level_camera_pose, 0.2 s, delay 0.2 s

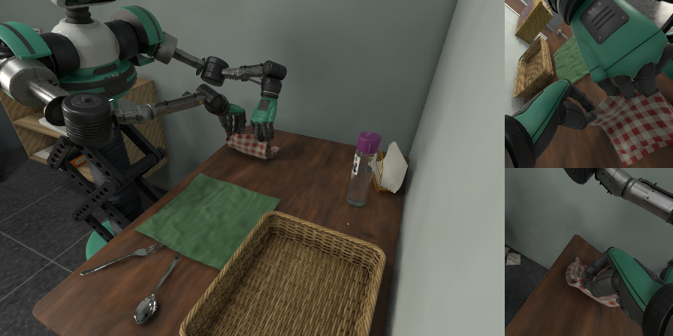R -84 485 972, 8 99 14, 44 -16 88, 0, tips 15 36 124, 21 50 125, 5 52 126, -13 48 122, -28 49 110. L 21 485 921, 7 99 14, 44 -16 89, 0, tips 15 -36 124, 21 -50 125, 9 -51 126, -13 -47 122, -27 -49 110. Base. Camera 589, -1 55 83, 100 2 0
R479621493508599514544484588000t500500500i500500500m500500500r500500500l500500500 L505621480507599514544484589000t500500500i500500500m500500500r500500500l500500500 B500500500

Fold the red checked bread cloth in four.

R474635481507599512544487589000t506539479i497479489m499490494r500499500 L500635469506599511544487589000t504462481i498521489m497512494
